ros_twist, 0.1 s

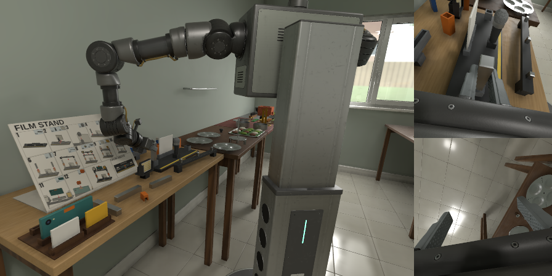R 543 -250 369, 0 0 -100, 0 100 0, 110. L 327 504 104, 73 -48 -50, -55 -83 -1, 19. Camera -754 396 417, 96 -14 -23, -13 -99 4

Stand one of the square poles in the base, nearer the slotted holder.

right_twist: {linear: {x: 0.000, y: 0.000, z: 0.000}, angular: {x: 0.00, y: 0.00, z: 0.00}}
right_gripper: {position: 0.110}
left_twist: {linear: {x: 0.000, y: 0.000, z: 0.000}, angular: {x: 0.00, y: 0.00, z: 0.00}}
left_gripper: {position: 0.032}
